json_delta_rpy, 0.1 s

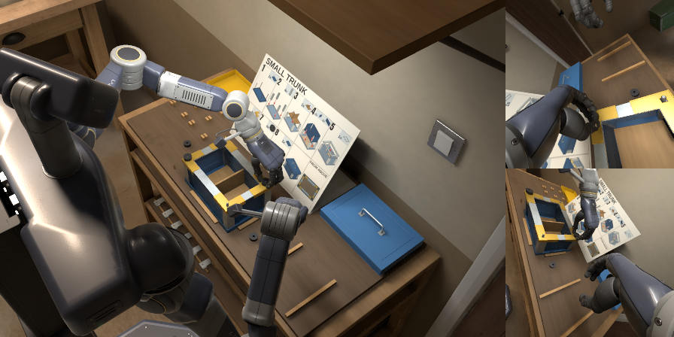R 412 -148 218, 0 0 -100, 77 63 0, 34, tips 15 22 124, 23 71 126, 7 72 125, -10 40 66, -21 39 59. L 519 50 137, 0 0 -100, -27 96 0, 14, tips 19 -32 124, 24 -62 126, 5 -59 124, -10 -42 56, -22 -41 51. Base. Camera -33 -646 1222, 38 53 -76, 81 -59 0

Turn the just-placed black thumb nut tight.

{"right": {"grip": 0.36}, "left": {"position": {"x": -0.3, "y": -0.3, "z": 1.0}, "grip": 0.02, "thumb": {"thumb_x": 1.0, "thumb_y": 5.1, "thumb_z": 1.0}, "index": {"index_x": 0.0, "index_y": -4.2, "index_z": 1.0}, "middle": {"middle_x": 0.1, "middle_y": -2.1, "middle_z": 1.0}}}
